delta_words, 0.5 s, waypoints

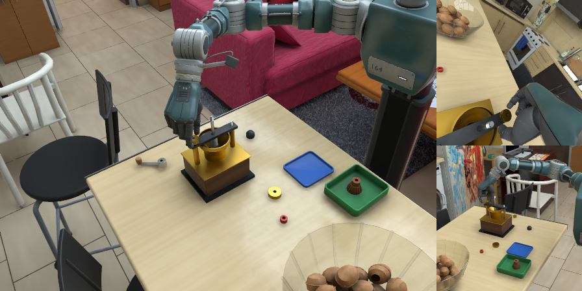R -104 625 722, 1 100 2, -26 2 -97, 21, tips 15 22 124, 15 72 125, 6 43 73, -10 40 63, -21 39 57. Camera 796, -5 67 74, 100 7 0

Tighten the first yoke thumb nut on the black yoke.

R down 1 near 2 tipnear 1 ccw 53 tipright 1 close 7t500503500i500497500m499500501r500500504l501500502
